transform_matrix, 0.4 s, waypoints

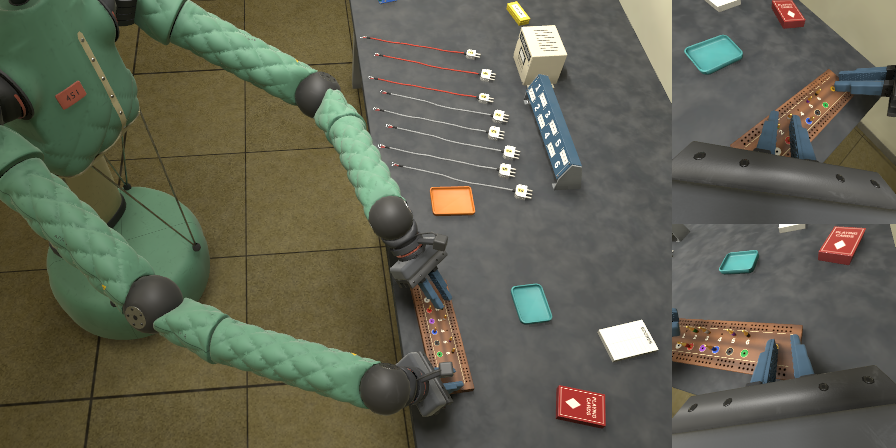R 1170 -171 831, 45 62 -64, 81 -59 0, 20. L 1083 -33 860, 72 -20 -67, -27 -96 0, 17. Camera 1191 -701 2075, -27 49 -83, 88 48 1
right matrix: 0.374 0.810 0.453 1.170 0.518 -0.587 0.623 -0.171 0.770 0.002 -0.638 0.831; gripper: 0.020
left matrix: 0.643 -0.267 0.718 1.083 -0.176 -0.964 -0.200 -0.033 0.745 0.002 -0.667 0.860; gripper: 0.017

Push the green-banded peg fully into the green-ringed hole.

right matrix: 0.380 0.809 0.448 1.170 0.524 -0.587 0.617 -0.170 0.762 0.000 -0.647 0.824
left matrix: 0.645 -0.260 0.719 1.087 -0.172 -0.966 -0.195 -0.030 0.745 0.002 -0.667 0.857
